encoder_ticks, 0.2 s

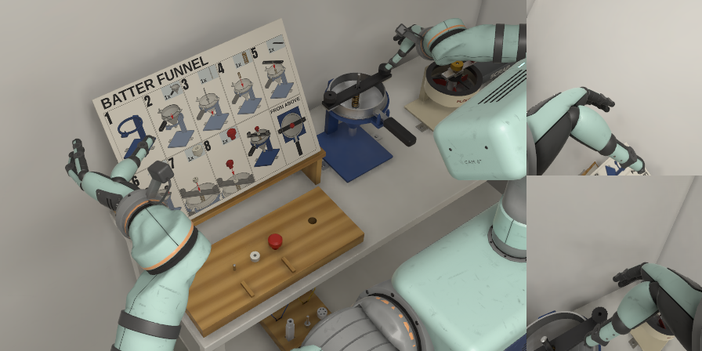R joints 60 77 -63 104 57 -71 146, 587 -354 267, 50 32 -81, 56 -83 2, 81, tips 13 -9 103, 20 88 105, 5 88 105. L joints 4 77 37 140 71 -78 164, 415 344 552, 81 -58 -6, -57 -81 12, 81, tips 13 9 104, 18 -88 105, 3 -89 105. Torso joints 328. Base. Camera -239 542 1230, 55 -37 -75, -57 -82 -1
2733,2920,1330,3227,2697,1243,3708,81,13,-9,103,20,88,105,5,88,105,2090,2919,2467,3644,2855,1160,3908,81,13,9,104,18,-88,105,3,-89,105,328,0,0,2048

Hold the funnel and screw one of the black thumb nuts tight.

2725,2935,1328,3222,2677,1322,3609,58,13,7,104,20,76,105,5,76,105,2123,2937,2414,3642,2804,1208,3852,64,13,-2,105,18,-76,106,3,-77,105,328,0,0,2048
